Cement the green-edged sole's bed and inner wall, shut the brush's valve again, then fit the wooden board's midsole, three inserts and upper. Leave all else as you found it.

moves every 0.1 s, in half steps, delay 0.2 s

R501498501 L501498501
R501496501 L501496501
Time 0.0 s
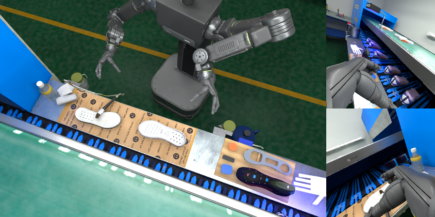C570 R429767396532540414408492462080t513490603i518589604m503590605r489590602l476588586e426793505 L537736340453548426413489548081t513510603i518411604m503411605r489410602l476412586e601681396

R501490501e500492500 L501490501e499490499
R501480501e500480500 L501480501e499480499
R501468501e501468501 L501468501e499468499
R501458501e500458500 L501458501e499458499
R501446501e499450499 L501448501e500450500
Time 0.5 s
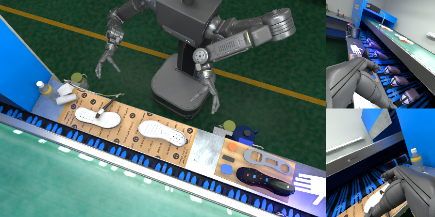C570 R429766396532540414408492462080t513490603i518589604m503590605r489590602l476588586e426792505 L537735340453548426413489548081t513510603i518411604m503411605r489410602l476412586e601680396

R501436501e496444496 L501438501e503446503
R501434501e496442496 L501434501e503444506
R500436503e496442496 L500434503e501444504
R500440503e499446499 L500440503e501446501
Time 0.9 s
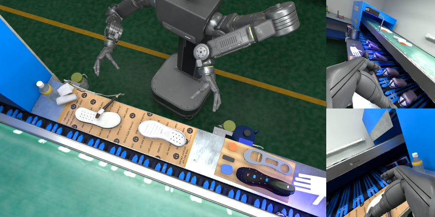C570 R429757396532540414408492462080t513490603i518589604m503590605r489590602l476588586e426784505 L537727340453548426413490548081t513510603i518411604m503411605r489410602l476412586e601672396

R500446503e500448500 L500446503e499446499
R501446501e501448499 L501448501e499448499
R501448501e501448501 L503448503e499448499
R501446501e500446500 L503446503e500446500
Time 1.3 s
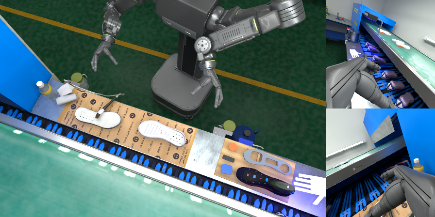C570 R429747396532540414408492462080t513490603i518589604m503590605r489590602l476588586e425775504 L537717340453548426413489548081t513510603i518411604m503411605r489410602l476412586e602663397

R501446501e501446501 L503446503e499446499
R501444501e500446500 L501444501e499444499
R501442501e500444497 L501442501e499444499
R501444501e500446500 L501444501e499444499
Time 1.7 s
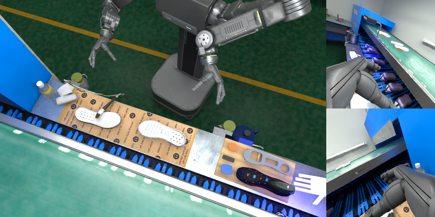C570 R429739396532540414408492462080t513490603i518589604m503590605r489590602l476588586e425766504 L537708340453548426413489548081t513510603i518411604m503411605r489410602l476412586e602654397

R501444501e500446500 L501444501e499444499
R501446501e501446501 L501446501e499446499
R501444501e500446500 L501444501e499446499
R501444501e500446500 L501444501e499446499
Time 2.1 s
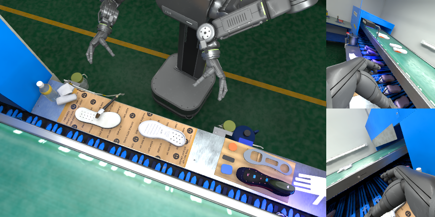C570 R429729396532540414408492462080t513490603i518589604m503590605r489590602l476588586e425757504 L537699340453548426413489548081t513510603i518411604m503411605r489410602l476412586e602645397

R501444501e500446500 L501444501e499446499
R501446501e500446500 L501446501e499446499
R500444503e500446500 L501444504e499446499
R500444503e500446500 L501444504e499446499
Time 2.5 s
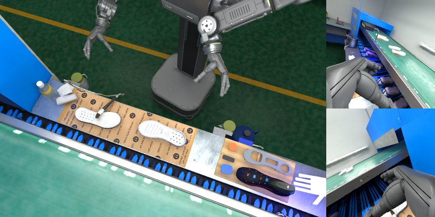C570 R429720396532540414408492462080t513490603i518589604m503590605r489590602l476588586e425748504 L537689340453548426413489548081t513510603i518411604m503411605r489410602l476412586e602636397

R501444501e500446500 L501444504e500444500
R501446501e500446500 L501446501e499444499
R501446501e500446500 L501446501e499444499
R501448501e503448503 L501450501e497446497
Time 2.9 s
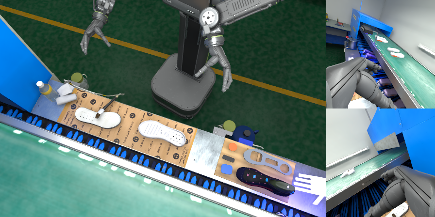C570 R429711396532540414408492462080t513490603i518589604m503590605r489590602l476588586e425739504 L537680340453548426413489548081t513510603i518411604m503411605r489410602l476412586e602627397

R501456501e506450506 L501456501e494446491
R503466503e506460506 L501466501e494458491
R503478503e504474504 L501478501e496472496
hold
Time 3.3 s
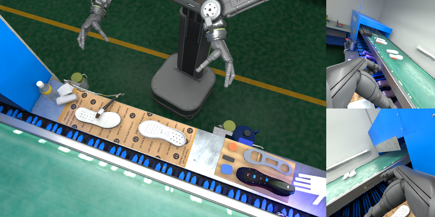C570 R429703396532540414408491462080t513490603i518589604m503590605r489590602l476588586e426730505 L537672340453548426413489548081t513510603i518411604m503411605r489410602l476412586e601618396

hold
hold
R500498503
R492504503499504499500
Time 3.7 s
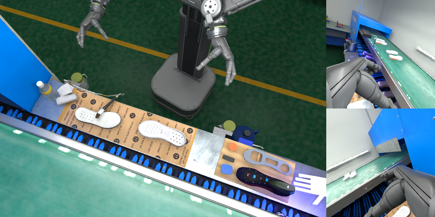C570 R429700396532540414408492462080t513490603i518589604m503590605r489590602l476588586e426727505 L537670340453548426413489548081t513510603i518411604m503411605r489410602l476412586e601614396

R466524508499518493500
R429560522500540483500
R390608551503566475500
R361662596510590467500
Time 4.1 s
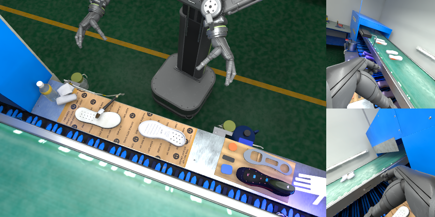C570 R426703396528539412406494467080t513490603i518589604m503590605r489590602l476588586e427727506 L537670340453548426413489548081t513510603i518411604m503411605r489410602l476412586e601614396

R353712658521610468500
R371748725533620470500
R412754780545622477500
R460730803552612485500e695508566
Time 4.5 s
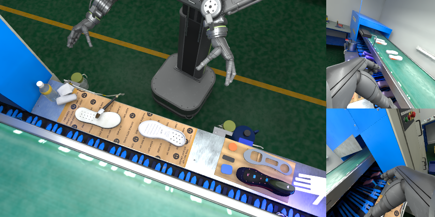C570 R402729412490542410402511516080t513490603i518589604m503590605r489590602l476588586e445738513 L537670340453548426413489548081t513510603i518411604m503411605r489410602l476412586e601614396

R501682784554594492500e665490553
R521624725545568494500
R521570643531542497500
R513532572
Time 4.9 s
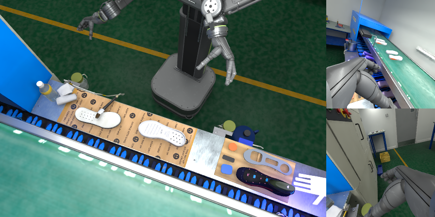C570 R393766460450565443429507570080t513490603i518589604m503590605r489590602l476588586e477741525 L537670340453548426413489548081t513510603i518411604m503411605r489410602l476412586e601614396

hold
hold
hold
hold
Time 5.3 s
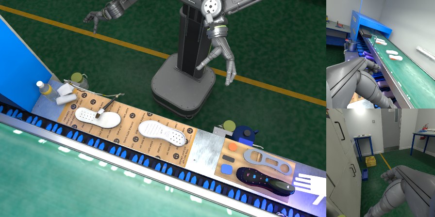C570 R395772473444571457439500579080t513490603i518589604m503590605r489590602l476588586e486739528 L537670340453548426413489548081t513510603i518411604m503411605r489410602l476412586e601614396

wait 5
L500500503501500501500
L501510504507500504500
L503530508520498511500e513512493
L501556513535498521500e521520490
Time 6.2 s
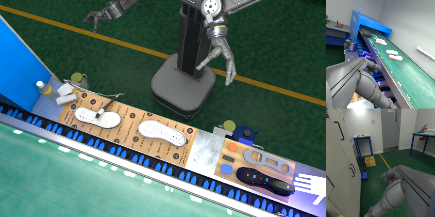C570 R395772473444571457439500580080t513490603i518589604m503590605r489590602l476588586e486739527 L537670340453548426413489548081t513510603i518411604m503411605r489410602l476412586e601614396

L497580523552498533500e530530485
R501498501 L487598538569496544500e541544479
L473606558583494558500e551556475
L455602576596492577500e557570475
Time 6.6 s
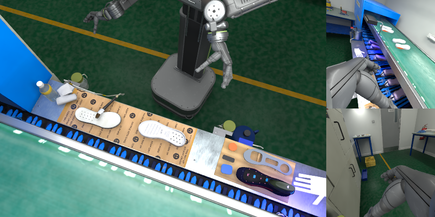C570 R395772473444571457439500579080t513490603i518589604m503590605r489590602l476588586e486739527 L537680342447556436415468543081t513510603i518411604m503411605r489410602l476412586e604617394

L432584588606486595500e562584472
L412552590613478611500e565600472
L397510578617466626500e565616472
L397466546620450637500e564630476
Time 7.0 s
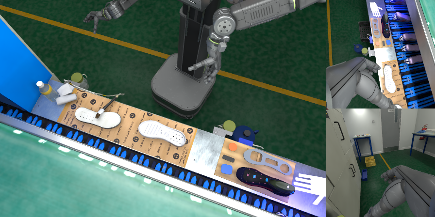C570 R395772473444571457439500579080t513490603i518589604m503590605r489590602l476588586e486739528 L528696355424554464440420506081t513510603i518411604m503410605r489410602l476412586e612627390

L411434498621430645500e561644482
L444424438623410643500e552658487
L486446381627390633500
L534498342633374616500e531674500
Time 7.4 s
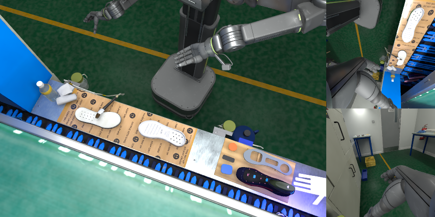C570 R395772473444571457439500579080t513490603i518589604m503590605r489590602l476588586e486739528 L511690362409510460518422440081t513510603i518411604m503410605r489410602l476412586e622646385

L573574332641366594500e518676513
L597652356650366568500e504674521
L599716407657378547500e491672531
L582748469663398533500e479664538
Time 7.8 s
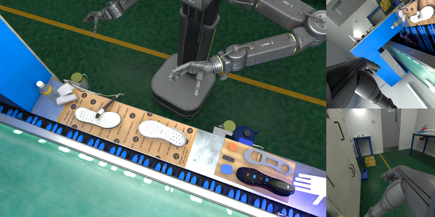C570 R395772473444571457439500579080t513490603i518589604m503590605r489590602l476588586e486739528 L517691335453513413588508454081t513510603i518411604m503410605r489410602l476412586e628673385

L555750527661420529500e472654548
L524724567655442534500e463644556
L497682588644456543500e459632564
L479638592630464551500e455618568
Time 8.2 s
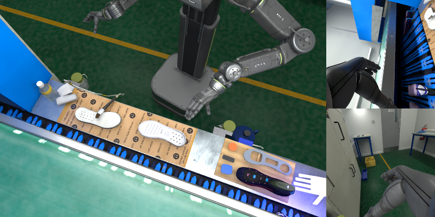C570 R395772473444571457439500579080t513490603i518589604m503590605r489590602l476588586e486739528 L532732329489581442588535532081t513510603i518411604m503410605r489410602l476412586e626700391

L469600585616468557500e455602571
R500500503 L464570575602472557500e455586568
L466548562588474554500e457572565
L470532549572478550500e462558558
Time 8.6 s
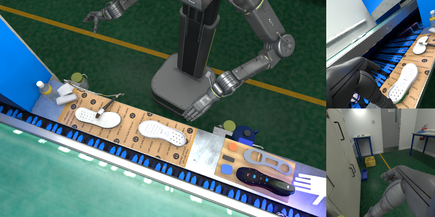C570 R395772473444571457439500579080t513490603i518589604m503590605r489590602l476588586e486739528 L528756346468595506569519570081t513510603i518411604m503410605r489410602l476412586e619721402

L476520538558482541500e469544548
L483512528544486533500e476532538
L489506520528490523500e483522525
L494502511516494513500e490512516
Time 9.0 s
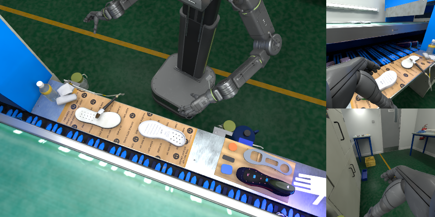C570 R395772473444571457439500580080t513490603i518589604m503590605r489590602l476588586e486739528 L522761355442573536556504583081t513510603i518411604m503410605r489410602l476412586e612732412

hold
hold
hold
B501500501
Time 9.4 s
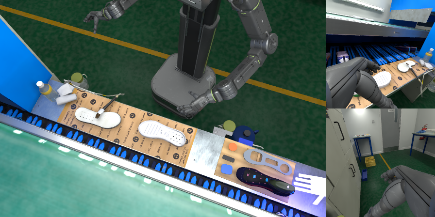C570 R395772473444571457439500580080t513490603i518589604m503590605r489590602l476588586e486739528 L521761357435564541553500585081t513510603i518411604m503410605r489410602l476412586e610734415

B510502510
B524505525
B537509539
B545512548
B549512550
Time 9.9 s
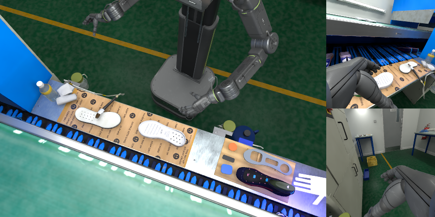C570 R394772466445570455437500577080t513490603i518589604m503590605r489590602l476588586e483739522 L524760354434565538550501586081t513510603i518411604m503410605r489410602l476412586e610734413

B545511547
B535509537
B521505523
hold
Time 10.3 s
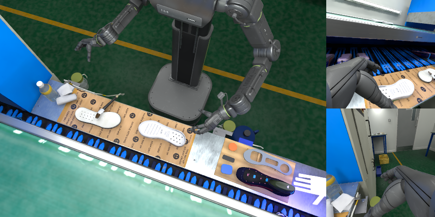C570 R390772423452571448426500567080t513490603i518589604m503590605r489590602l476588586e471739494 L535762331429564529537500593081t513510603i518411604m503410605r489410602l476412586e613734406

hold
hold
hold
hold
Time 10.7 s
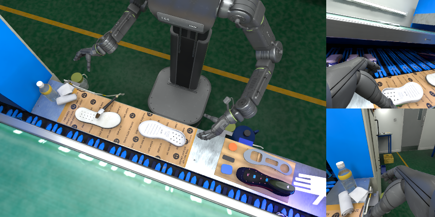C570 R391772414454571446423500564080t513490603i518589604m503590605r489590602l476588586e469739487 L539761327428564525533500594081t513510603i518411604m503410605r489410602l476412586e614734404

hold
hold
hold
hold
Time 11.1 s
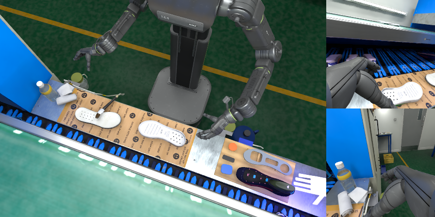C570 R391772413455571446423500564080t513490603i518589604m503590605r489590602l476588586e468739487 L539761327428564526533500594081t513510603i518411604m503410605r489410602l476412586e613734404

Rm500497500
Ri498500500m500480498r500487501l500496502
Ri496500500m501457484r500463494l502476506
Ri496500500m502454463r502448471l505451493
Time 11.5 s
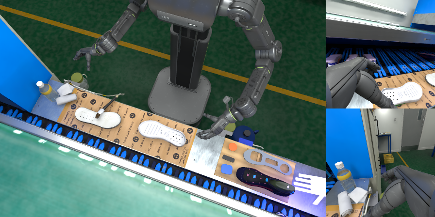C570 R391772414454571446423500564080t513490603i518589604m503589605r489590602l476588586e468739487 L539761327428564525533500594081t513510603i518411604m503410605r489410602l476412586e613734404

Ri497500500m501472463r502461455l506451469
Rm501490478r502483462l504473462
Rl501494472
Rm500499496r500500495l500500491
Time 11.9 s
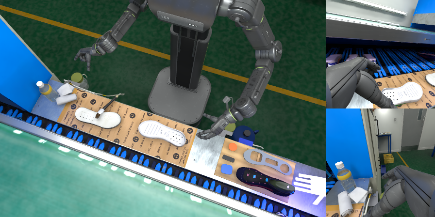C570 R391772414454571446423500564061t513490603i513589604m505539572r491536575l481538578e468739487 L539761327428564525533500594081t513510603i518411604m503410605r489410602l476412586e613734404

Rt500501500i500499500l500501496 L499500501
R489510500501506499500t500507501i500493501e483504491 L492510500
R475522497503514494500t500512501i500488501e472512474 L482526496
R452540494507526490500t500515501i500485501e462526445 L465548493
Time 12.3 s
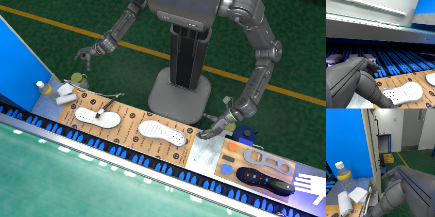C570 R391772414454571446423500564060t513490603i513588604m505537563r491534556l482532552e468739487 L539761327428564525533500594081t513510603i518411604m503410605r489410602l476412586e613734404

R431556493510536484500t500513500i500486500e454536414 L449570489
R412570488513546482500t500512500i500487500e444540387 L436588484
R401578488514552477500t500513500i500488500 L429602483
R401578488516552479500t500512500i500488500e433522353 L428602484
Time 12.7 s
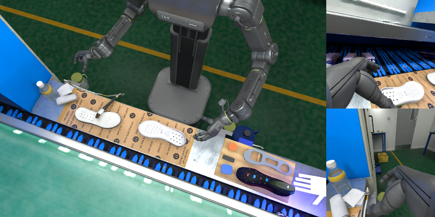C570 R385778413452574454432501573036t513505605i513572605m505537563r491534556l482533550e463743479 L534768326428564526534500594081t513510603i518411604m503410605r489410602l476412586e609737402

R408572490514548480500t500509500i500490500e438510353 L434594487
R428558493511540483500t500508500i500495500e452500370 L446574489
R449542494507530487500t500503500i500497500e461492398 L462554493
R472526497504518493500 L477532497
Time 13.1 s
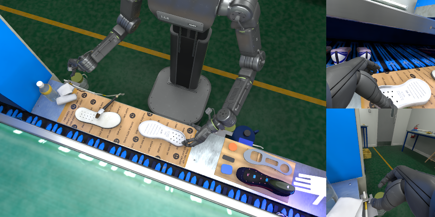C570 R368791412450583474456501590015t513519605i513557605m505537563r491534556l482533550e452747456 L523785323428564526534500594081t513510603i518411604m503410605r489410602l476412586e596743398

Rt501511497i502487497m500500498r500500498l501500499
R496502501501504499500t500502499i500498499m500500499r500500499l501500500
R500500503t499500500i499503500
Rt499496501m500500501
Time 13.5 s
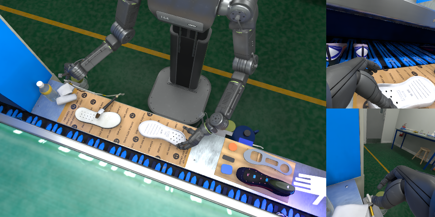C570 R361797411452586484468500595007t513525604i514552605m505537562r491534556l482533550e447746444 L517792322428564526534500594081t513510603i518411604m503410605r489410602l476412586e590745396

Ri499503501
hold
hold
L503498503
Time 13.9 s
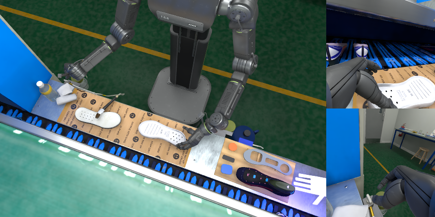C570 R361798411453587485469500595008t513525604i513554605m505537562r492534555l482533550e446746443 L517792322428564525533500594081t513510603i518411604m503410605r489410602l476412586e590745396

R501498501
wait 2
R490516499 L497516503
R480534494500502500500e483492469 L491536506
R475546491e480490455 L486552506
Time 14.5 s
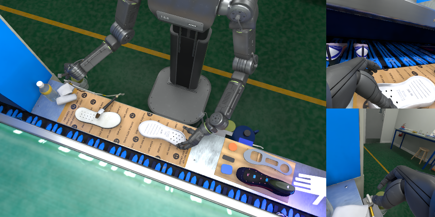C570 R361797411453587485469500595008t513524604i513554605m505537562r492534555l482533550e446746443 L517792322428564525533500594081t513510603i518411604m503410605r489410602l476412586e590745396

R479550493e477488455 L484560507t500498501i500502501m500503500r500503500l500502501
R486546494 L486558506t500495501i500505501m500505500r500505500l500503502
R493540499500498500500t500502500i500498500 L489552506t500496501m500505500r500505500
R497526503501480496500t501508498i501492498m500500499l500500499 L494534506t500494500i500505500m500505500r500505500
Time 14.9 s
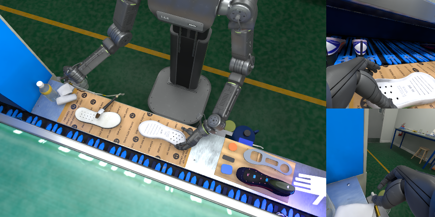C570 R357804410453587485470500595008t513524604i513554605m505537562r492534555l482533550e443745437 L516799323428564526534500594081t513510603i518411604m503411605r490411602l476413586e586746396

R497512506503462492500t500501500i500498500m501500500l500499500 L496518504t500496500i500503500m500501500r500505500l500503502
R497502506504446487500t501508498i502491497m500500499l500500499 Lt500486502i500506501m500503500r500506500l500506503
R497498506509440486500t501514495i503484494m500500497r500500497l500500498 Lt500471501i500513502m500507501r500504501
R496498504509438486500t501520492i504480491l501500498 Lt501462498i499518501m500510500r500506501
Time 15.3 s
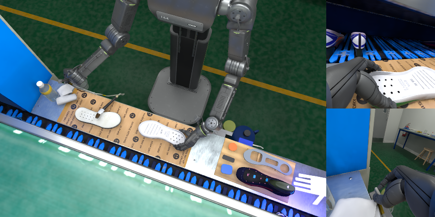C570 R356809410456588482461499592003t513528604i513551605m505537562r492534555l482533550e442744437 L514806323428564526533500594074t513504604i518418605m503417605r490417602l476416588e581747395

R494498503510436487500t499519493i503481492m500500497l501500498 L497500503t501465498
R493498501511436489500t498518493i503482493m500500497r500500498l501500498 L482502513500506500500t501464497i499518501m500510500
R492496500513436490500t497517494i502483493r500500498 L463502525500512500500r500506501
R490496499511436492500t497514495i500486494m500500497r500500498l500500498 L445502538500518500500t501468497i500517501m500509500
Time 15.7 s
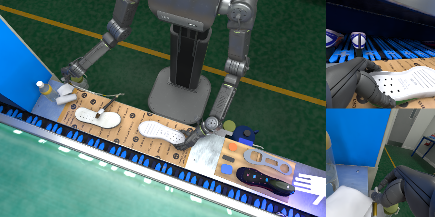C570 R356810411471592474433500574002t518528604i514550605m505537559r492534552l483533548e442745447 L514806324428564526534500594067t513500605i517421606m503418605r490418602l476421590e581747394

R493498499511436492500t497510497i502490497r500500498l500500498e463478559 L435502548501520499500t500471497r500507501
R493498496513436493500t495507498i501493498m500500498r500500498 L429500554503522500500
R493498496514436494500t494505499i501495499m500501498r500501498l500501499 L425500552503522500500t499473498e483500489
R494498494516436496500t494504499i501496499m500501499r500501499 L422500549501518501500t499474498i500516501e484498484
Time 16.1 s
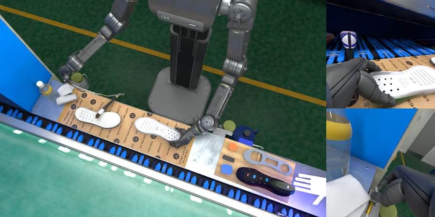C570 R356810411486595473411500545002t519528604i513549604m505537555r492533550l482533545e438743457 L507806328430565531541501591064t514496606i517421606m503419605r489418602l476421590e578747394

R496498493514436497500t493504499i500497499m500500501r500502500l500501500 L424502542500512500500e487496482
R497498494516436499500t493503499i500498500m500499503r500501502l500500501 L431502538t498475498i500514501m501507500r501505500e482498487
R497498494516436499500m500499503l500500502 L442502530t498475498e477500494
R499500493516436501500i500498500m500500503r500499503l500499502 L460500520t498476498i500513500
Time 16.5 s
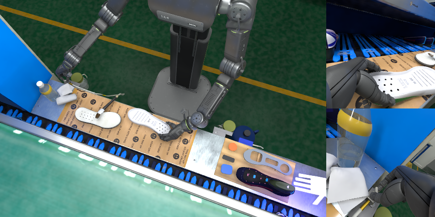C570 R355809411497598479401500511004t520527605i513550605m505538554r492534549l482534544e431738464 L495806337433564538550501587063t514497606i517422606m503420605r489419603l476421590e576747393

R500500492516436501500m500500503l500499502 Lr500506500
R500500492516436504500t492502500r500499502 Lt499477499i500512501m500506500
R503500492514436506500t493502500i500499500m500500502l501500502 Lt499478499i500511501
R503500492513436507500i500501500r500500501 Lt499481500i500510501m500505500
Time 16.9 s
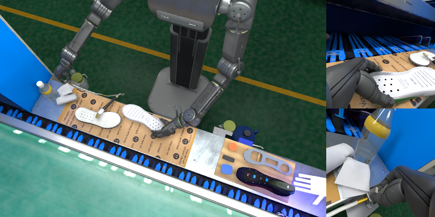C570 R355809410503599489403500475004t520527605i513550605m506537558r492534552l482533547e423731468 L487806341434564539551500586064t513497606i518422606m504420605r490419602l476421590e573747392

R504500493513442507500t493502499r500500501 L501502499
R504500496510474504500t493500500i500502500m500500501r500500501l500500501 Li500509501
R506500497506510503500t493497500i500505500m500500502r500500502l500500501 Lt499477498i500512500m500506500l500501500
R507498499503536500500t492496500i499507500l500500501 Lt499475498m500507500
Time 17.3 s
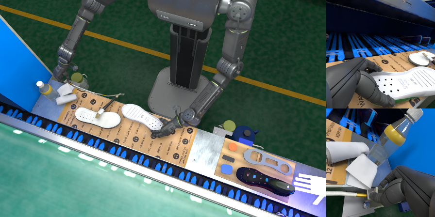C570 R355809410501600498418499443004t520526605i513550605m506537560r492534553l483533548e415722469 L487806341434564539551500586065t513498606i518422606m503420605r490419602l476421590e573747392

R507494499500544500500t492495499l500500501 Lt499474498i499512500
R503486503500534500500t493496500i500503500 Lt499477499i499511500m500506500
R501474504t495497499i500501500 Lt499482500i499507501m500504500
R501460504t498499500 Lt498486500i500505500m500503500r500504501
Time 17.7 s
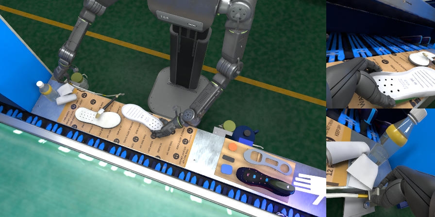C570 R355809409500600500412500452011t515523605i512556605m506537562r492534555l482533550e418726469 L486806341434564539551500586065t514499605i518423606m503420605r490420602l477422590e573747392

R501448501t500501500 Lt498489500i500504500m500502500
R503442500t502501500 Lt498489500
R501442499 Lt498491500i500503500r500502500
R503460500 Lt498493500i500502500m500501500r500501500
